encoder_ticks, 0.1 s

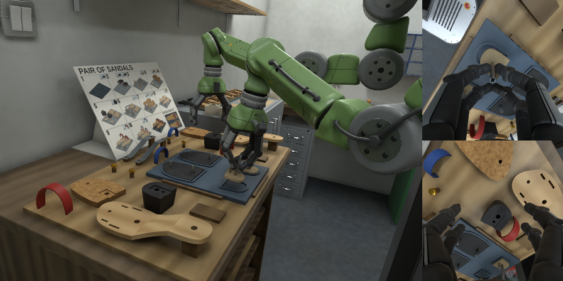R joints 2 -6 79 33 130 135 -97, 535 -216 107, -1 0 -100, -71 -70 1, 99, tips 19 -58 147, 18 57 146, -18 57 147, -18 -57 147. L joints -35 -50 78 84 127 131 20, 347 37 85, 15 0 -99, 81 57 13, 4, tips 19 10 146, 18 -10 146, -18 -6 146, -18 6 146. Torso joints 769. Base. Camera 155 671 365, 36 -87 -33, -91 -41 7
2075,1976,2947,2422,3526,3581,942,99,19,-58,147,18,57,146,-18,57,147,-18,-57,147,1648,1474,2934,3007,3492,3542,2280,4,19,10,146,18,-10,146,-18,-6,146,-18,6,146,769,0,0,2048

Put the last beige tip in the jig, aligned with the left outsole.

2124,2141,2815,2345,3585,3490,710,99,19,-58,147,18,58,147,-18,57,147,-18,-57,147,1637,1452,2948,2986,3521,3496,2279,0,19,3,143,18,-2,143,-18,2,142,-18,-2,142,771,0,0,2048
